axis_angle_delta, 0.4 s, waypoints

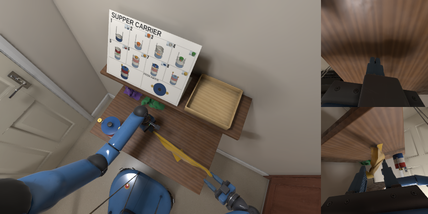R 406 -301 134, 30 80 -52, -92 38 4, 40. L 506 113 60, -5 -25 -97, 95 -30 3, 2. Base. Camera 293 -51 1037, 36 17 -92, 47 -88 2

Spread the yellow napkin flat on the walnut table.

right position: -0.3 0.0 0.4; rotation: 0.59 -0.49 0.64 3.8; gripper: 4.0
left position: 0.6 0.4 -0.3; rotation: 0.13 0.19 0.97 3.5; gripper: 0.0
base: 0.0 0.0 0.0
